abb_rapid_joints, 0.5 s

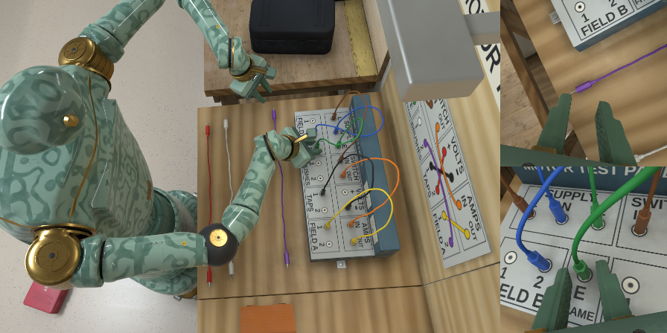R joints 86 1 -96 67 58 -59 77, 646 95 73, 63 29 -72, 41 -91 -1, 26. L joints 106 55 -100 119 98 -90 52, 513 239 157, 36 0 -93, -61 -75 -24, 26. Torso joints 283. Base. Camera 513 -391 1109, -5 39 -92, 100 -6 -8
T_ROB_R: MoveAbsJ [86.1,0.7,-96.5,66.9,57.7,-58.7,76.8], vmax, fine, tool0;
T_ROB_R: g_MoveTo 26.0;
T_ROB_L: MoveAbsJ [106.2,55.2,-99.9,118.7,97.8,-89.5,51.9], vmax, fine, tool0;
T_ROB_L: g_MoveTo 25.9;
Set_torso [282.8];
Set_base [0.0,0.0,0.0];

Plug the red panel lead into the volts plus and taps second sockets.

T_ROB_R: MoveAbsJ [88.2,2.8,-96.5,72.5,60.7,-63.4,78.7], vmax, fine, tool0;
T_ROB_L: MoveAbsJ [107.2,53.6,-101.5,120.3,100.4,-93.3,52.4], vmax, fine, tool0;
Set_base [-0.1,0.0,0.0];
